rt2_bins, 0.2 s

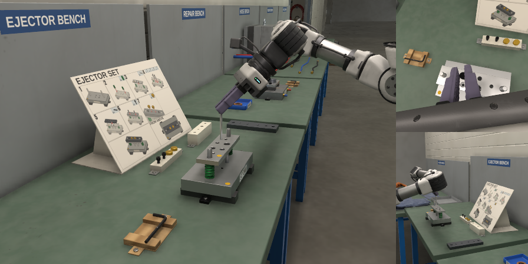R 591 398 207, 57 42 -71, 60 -80 0, 10. Base. Camera 158 1130 435, 54 -78 -32, -83 -56 -2

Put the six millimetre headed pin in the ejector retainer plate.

0 123 134 120 129 128 129 255 128 128 128
